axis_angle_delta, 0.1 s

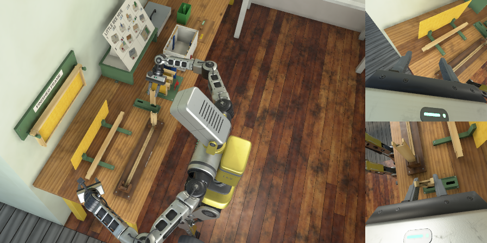R 484 -349 167, 0 61 -79, 100 1 0, 35. L 539 303 239, 53 -52 -67, -70 -71 0, 70. Base. Camera 1 744 1781, 13 -51 -85, -94 -34 6

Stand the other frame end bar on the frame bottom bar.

right position: 0.7 2.8 2.7; rotation: 0.37 0.89 0.25 0.2; gripper: 0.0
left position: 0.0 0.0 0.0
base: 0.0 0.0 0.0
